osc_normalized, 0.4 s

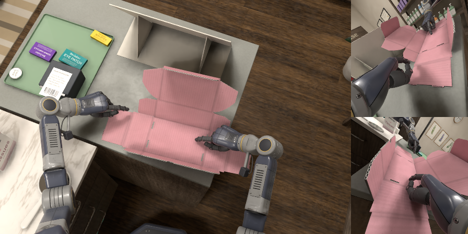R 537 -136 876, 0 28 -96, 31 91 27, 0, tips 33 78 94, 29 110 121, 6 40 64, -10 37 58, -22 37 54. L 583 254 902, 18 -34 -92, -44 81 -39, 0, tips 32 -78 94, 29 -110 122, 5 -40 64, -10 -38 59, -22 -38 55. Base. Camera 190 -58 2096, 33 6 -94, 19 -98 0

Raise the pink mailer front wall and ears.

[0.000, 0.000, 0.000, 0.000, 0.000, 0.000, 1.00, 0.000, 0.000, 0.000, 0.000, 0.000, 0.000, 0.000, 0.000, 0.000, 0.000, 0.000, 0.000, 0.000, 0.000, 0.000, 0.249, -0.265, -0.106, -0.028, -0.020, 0.001, 1.00, 0.000, 0.000, 0.000, 0.000, 0.000, 0.000, 0.000, 0.000, 0.000, 0.000, 0.000, 0.000, 0.000, 0.000, 0.000, 0.000, 0.000, 0.000]
